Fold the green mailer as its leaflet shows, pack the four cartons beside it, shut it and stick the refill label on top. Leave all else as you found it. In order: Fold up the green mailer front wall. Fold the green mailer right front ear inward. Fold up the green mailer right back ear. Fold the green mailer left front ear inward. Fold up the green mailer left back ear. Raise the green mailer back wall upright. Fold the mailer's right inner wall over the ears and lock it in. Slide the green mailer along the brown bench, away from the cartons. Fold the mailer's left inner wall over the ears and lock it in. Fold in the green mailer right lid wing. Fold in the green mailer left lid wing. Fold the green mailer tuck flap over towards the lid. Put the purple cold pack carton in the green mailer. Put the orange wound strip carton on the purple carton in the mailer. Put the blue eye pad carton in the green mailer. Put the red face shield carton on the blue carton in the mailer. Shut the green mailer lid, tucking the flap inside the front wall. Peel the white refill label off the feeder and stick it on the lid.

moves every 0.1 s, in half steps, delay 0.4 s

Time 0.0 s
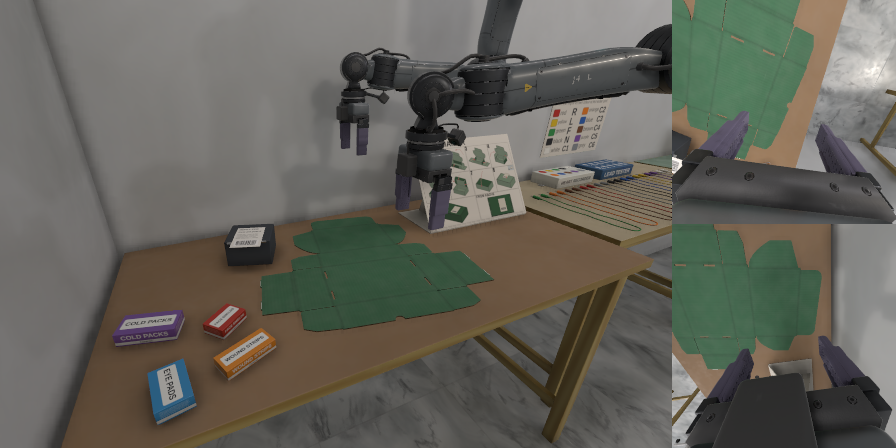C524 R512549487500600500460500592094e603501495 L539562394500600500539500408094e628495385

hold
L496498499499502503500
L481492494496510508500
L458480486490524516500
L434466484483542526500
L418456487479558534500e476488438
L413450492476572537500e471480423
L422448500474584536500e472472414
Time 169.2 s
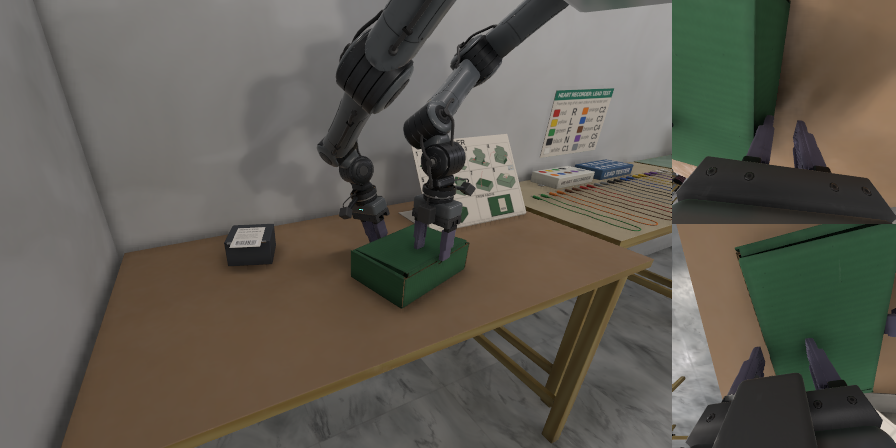C524 R555595417501600499439501579060e587492475 L529605450531595499440520577030e515499389

R516424503499500498460e498474534 L471448509503500503500
R512414519499500503460e503464547 L460428498508500506500
R512420532497500505500 L460420479511502507500
R513424548496500506460 L450420468516504512500
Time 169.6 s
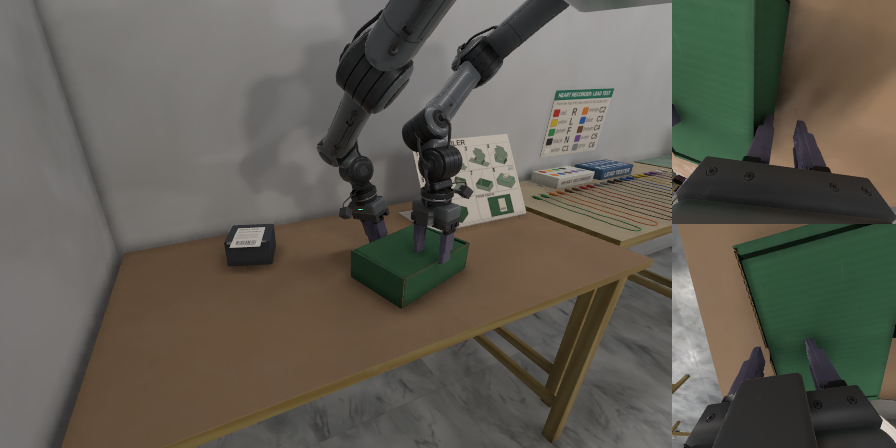C524 R555596417502600497439503579060e588493475 L529604449531595499440521577030e515499389

R513426567496500508466 L433424469524506515500
R511426574495500510500 L413430471531510519500
R511426574495500510500 L400436471539514523500
R509426575495500510500 L394442471542516524500
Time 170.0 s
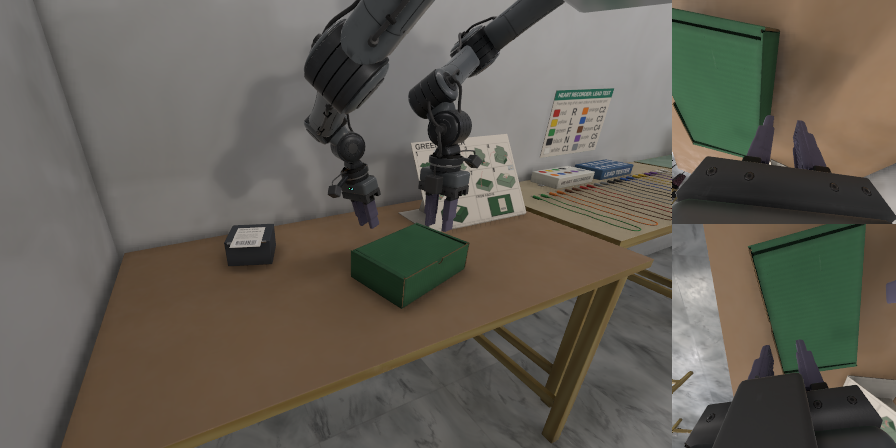C524 R559577421499600495439503579027e590486485 L520588448526596506439512579030e504497377

R509426575495500510500e573438565 L392442472542516524500
R510426577495500510500e580436558 L392440472542516526500
R511428572494500508500 L392440472542516526500
R510436564494500508500 L394442471542516524500
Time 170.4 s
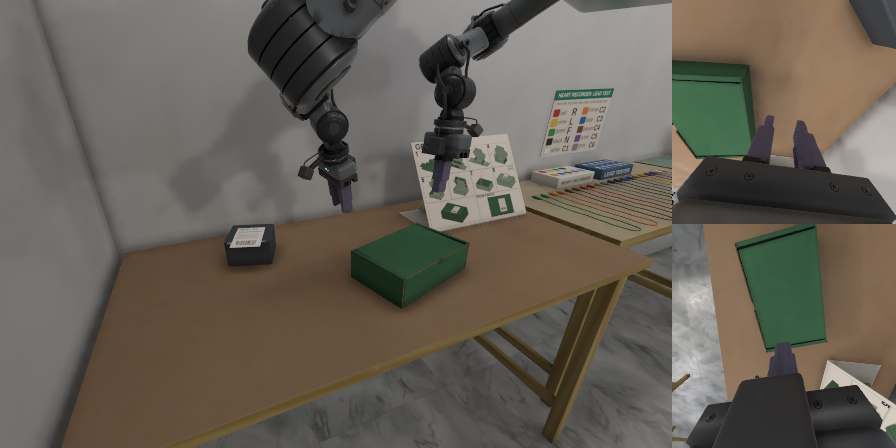C524 R561561437492599492439502579000e602476502 L501573441512595529447482583030e491493352

R508444556496500508500 L392440472542516524500
R507460540497500505500 L392440472542514526500
R504474526497500503500 L392440472542514526500
R502488514 L404448476536514522500
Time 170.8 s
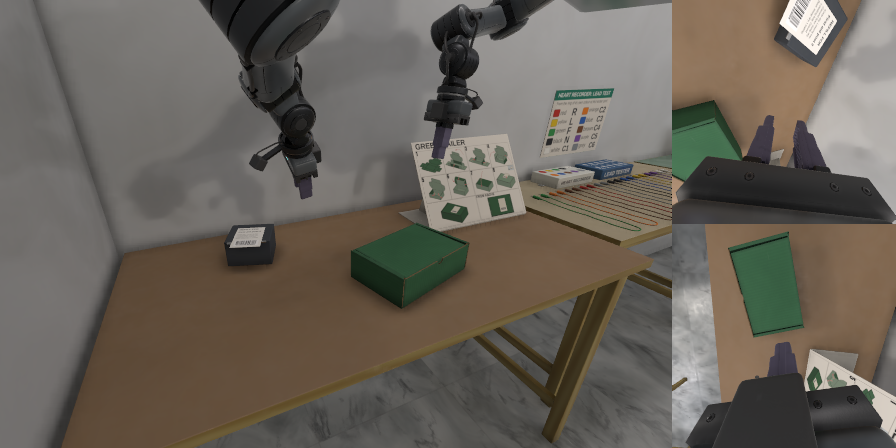C524 R563545453485598487439501579000e619463515 L477560435499583556464448577030e486483326

R500496506 L420456480531512519500
L441466486524508515500
L460480488516504510500
R500500500 L479490494508502504500
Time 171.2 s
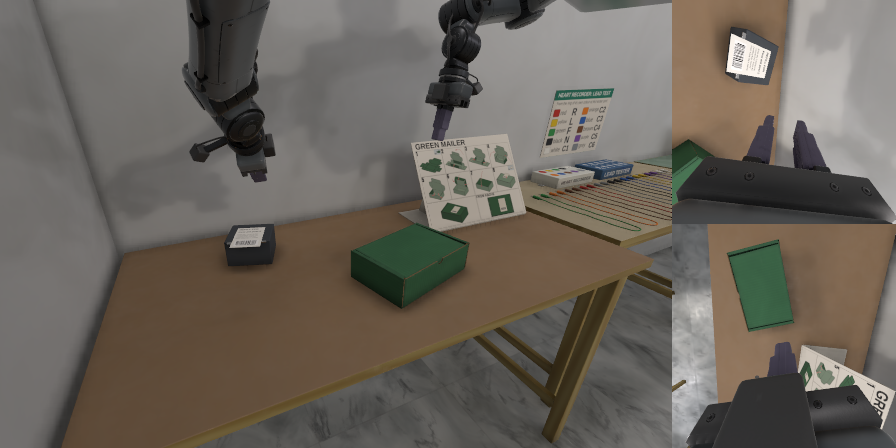C524 R565537461481597485439500579000e631456519 L454546429493561579485421560030e487474311

hold
hold
hold
hold
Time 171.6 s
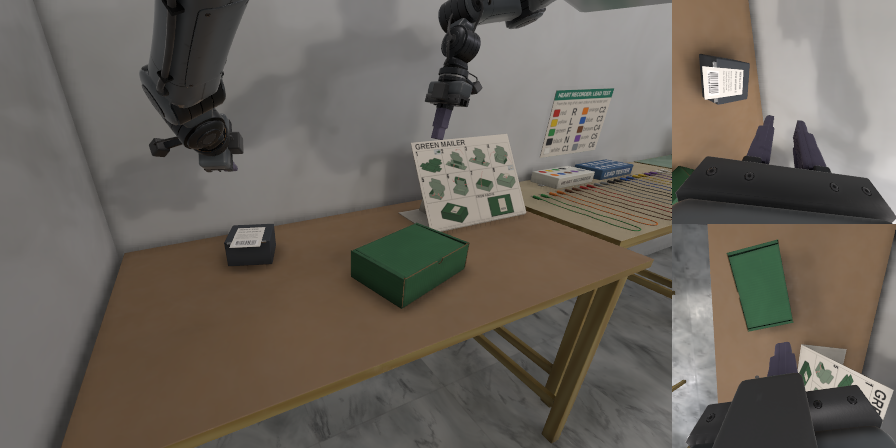C524 R565537461481597485439501579000e632456519 L442540426493547588496412547030e487472309

hold
R500506500e500502500 L500506500e498502501
R500516500e500514500 L500516500e498512501
R500528500e500528500 L500528500e498528501
R500540500e500538500 L500540500e500538500
R500548500e500544500 L500548500e501544502
R500550500e502546499 L500548500e501546502
